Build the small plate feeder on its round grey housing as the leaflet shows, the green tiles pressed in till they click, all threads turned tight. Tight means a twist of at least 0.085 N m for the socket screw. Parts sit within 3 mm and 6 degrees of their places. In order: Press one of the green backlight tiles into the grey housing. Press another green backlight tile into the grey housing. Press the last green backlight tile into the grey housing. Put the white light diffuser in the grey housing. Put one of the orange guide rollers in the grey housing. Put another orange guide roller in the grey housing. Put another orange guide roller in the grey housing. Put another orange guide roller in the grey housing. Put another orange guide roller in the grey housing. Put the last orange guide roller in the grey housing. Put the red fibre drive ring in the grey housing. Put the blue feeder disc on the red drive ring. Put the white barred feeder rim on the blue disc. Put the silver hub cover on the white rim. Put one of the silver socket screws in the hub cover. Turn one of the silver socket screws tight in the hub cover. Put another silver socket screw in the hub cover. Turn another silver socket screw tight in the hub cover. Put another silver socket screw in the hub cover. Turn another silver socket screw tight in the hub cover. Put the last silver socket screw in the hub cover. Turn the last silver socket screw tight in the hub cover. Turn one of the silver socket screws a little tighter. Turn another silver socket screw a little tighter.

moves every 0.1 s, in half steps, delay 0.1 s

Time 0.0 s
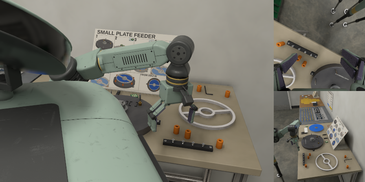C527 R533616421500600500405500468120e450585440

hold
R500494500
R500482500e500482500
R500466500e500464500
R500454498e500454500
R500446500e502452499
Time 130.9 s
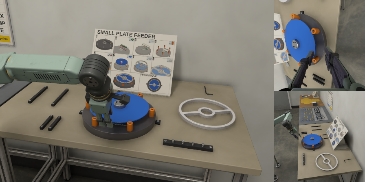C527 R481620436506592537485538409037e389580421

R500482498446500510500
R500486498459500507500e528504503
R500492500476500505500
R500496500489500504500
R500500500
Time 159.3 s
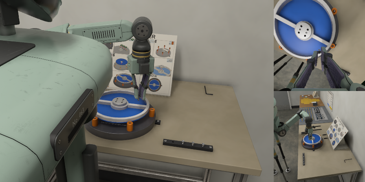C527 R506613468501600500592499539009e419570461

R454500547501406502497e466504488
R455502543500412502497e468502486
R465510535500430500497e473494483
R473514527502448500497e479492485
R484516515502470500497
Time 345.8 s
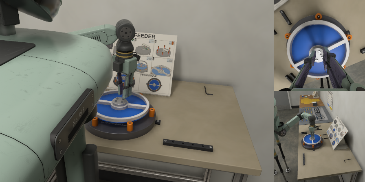C527 R492617479500600500575500434028e406578459

R456434426500558500540e464482471
R454454423498560501540e463492473
R463474438498550501540e469494476
R473488457498534501532e474492478
R486500480498516501500e487494487
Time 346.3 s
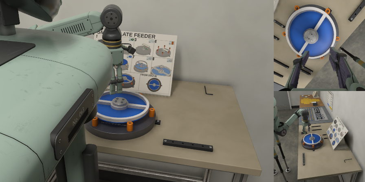C527 R482604462501600501539501408067e398575452

R497502495
hold
hold
hold
hold
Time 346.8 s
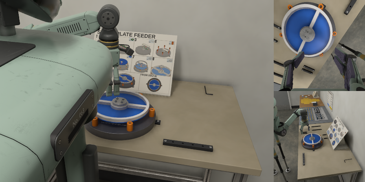C527 R480604460500600500532500405090e396574450

hold
hold
hold
hold
hold
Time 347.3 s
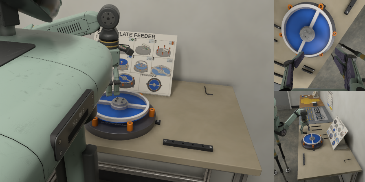C527 R480604460500600500533500405090e396574450

hold
hold
hold
hold
hold
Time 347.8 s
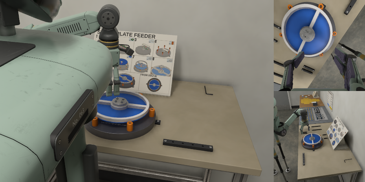C527 R480604460500600500533500405090e396574450

done
